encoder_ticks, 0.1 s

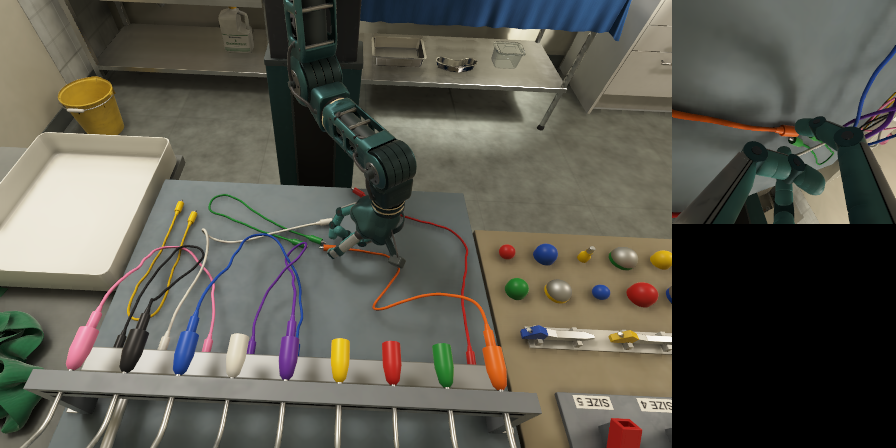R joints -30 0 97 4 -94 122, 334 77 881, -1 -57 -82, -1 -82 57, 34, tips 0 29 106, 20 12 152, -21 12 152. Torso joints 824. Base. Camera 780 67 1526, -61 0 -79, -3 100 3
1702,2045,3147,2099,980,3436,34,0,29,106,20,12,152,-21,12,152,824,0,0,2048

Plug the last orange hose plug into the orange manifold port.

1699,2046,3116,2099,1009,3425,35,0,29,106,20,12,152,-20,12,151,824,0,0,2048
